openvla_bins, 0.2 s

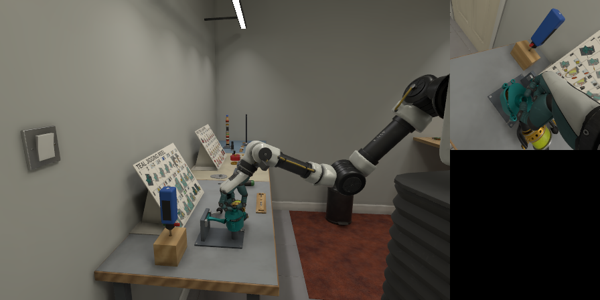R 30 211 898, 8 98 18, -96 12 -24, 5, tips 18 32 107, 18 60 108, 7 45 63, -10 42 56, -22 42 51. Base. Camera 1300, -2 -98 -21

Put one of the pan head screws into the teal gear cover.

129 128 127 130 103 130 0 128 128 128 128 128 128 128 128 128 128 128 128 128 128 128 128 128 128
